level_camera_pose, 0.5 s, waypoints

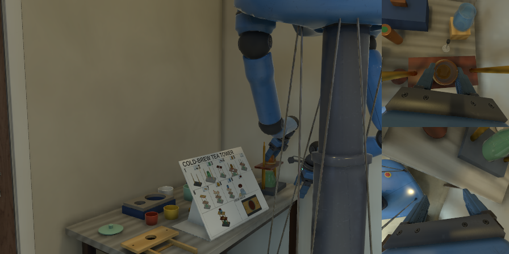R 504 468 1551, -23 91 35, 10 -34 94, 83. L 412 360 1757, -37 85 38, 72 0 70, 50. Base. Camera 531, 0 11 99, 100 0 0
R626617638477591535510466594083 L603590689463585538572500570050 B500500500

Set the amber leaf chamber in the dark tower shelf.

L603591689463585538572500570064
